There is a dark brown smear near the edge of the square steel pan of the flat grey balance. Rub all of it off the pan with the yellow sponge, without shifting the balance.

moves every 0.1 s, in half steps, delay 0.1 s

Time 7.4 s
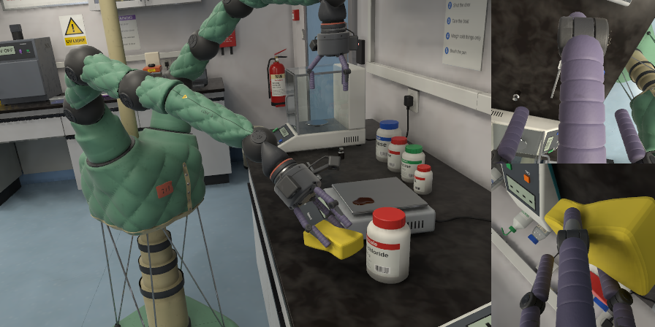C519 R538599432555558441460581542051e434537510 L559552538500600500435500424102e498489601

R501468636502488500500e470472565
R527484639502486500500e492492562
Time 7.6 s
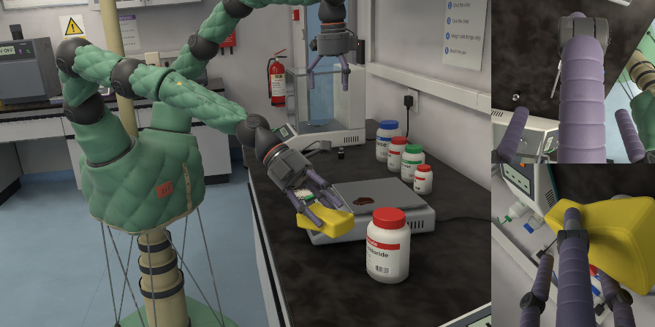C519 R537594442557558442459581541051e429530515 L559552538500600500435500424102e498489601

R553494636502484500500e516502553
R574498629500484502500
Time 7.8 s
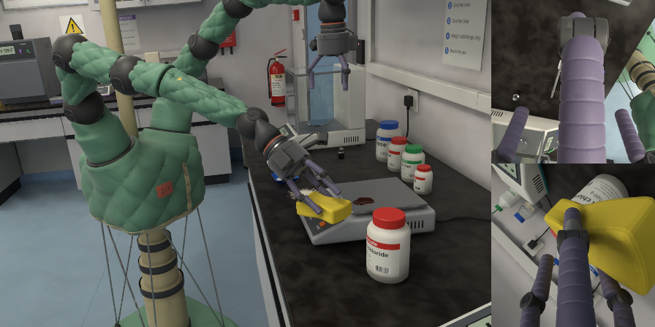C519 R539594454560558445457581540051e427529520 L559552538500600500435500424102e498489601

R588498619500486500500
R594502609500488500500
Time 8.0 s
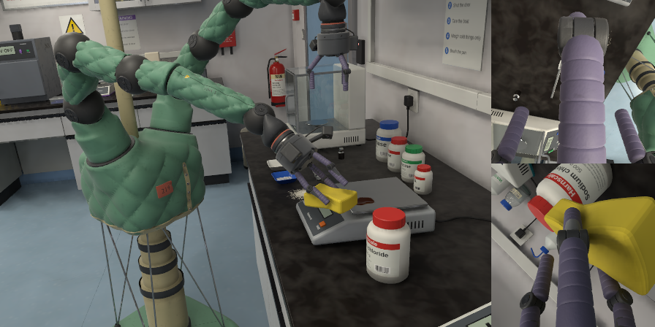C519 R546594464562559448455581538051e429529525 L559552538500600500435500424102e498489601

R599506601500488500500
R591516589500488500500e575528525
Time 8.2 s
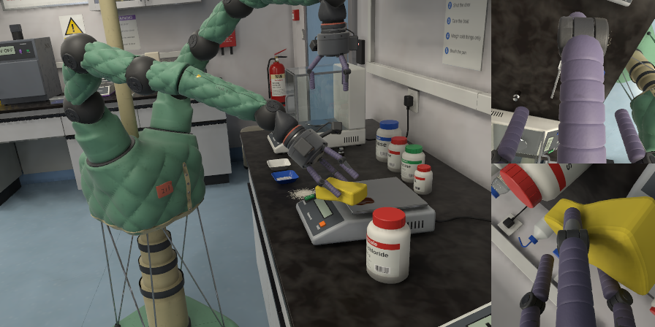C519 R554594473563559450454581537051e434530528 L559552538500600500435500424102e498489601

R576526571e565532520
R550528548500494498500
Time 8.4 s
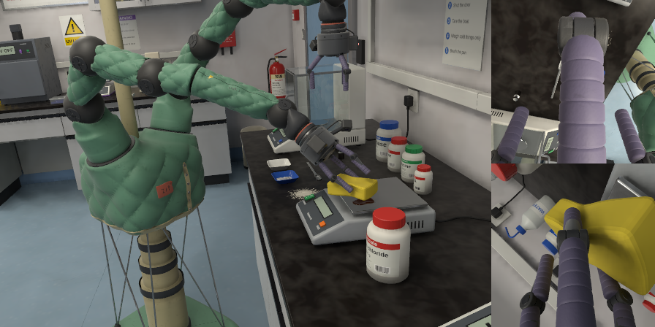C519 R562596480565559452452581535051e440533531 L560552538500600500435500424102e498489601

R525518525500496498500 L496496500
R508506510
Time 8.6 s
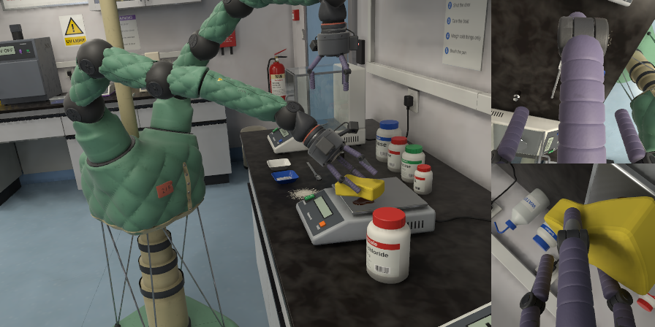C519 R566599484565559453452581534051e444535532 L560552538500600500435500424102e498489601

hold
hold
